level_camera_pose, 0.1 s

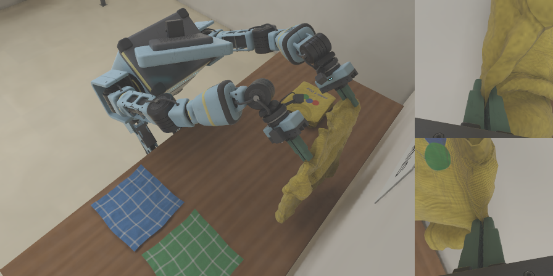R 289 660 453, 63 53 -56, 39 -85 -36, 2. L 480 665 660, 62 54 -57, -41 84 36, 3. Base. Camera 1903, 3 79 61, 100 -4 0
R572665363563553444539415464002 L620666415562554443459584536003 B500500500

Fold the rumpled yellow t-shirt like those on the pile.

R574665361563553443539415464003 L621667413562553443460585535000
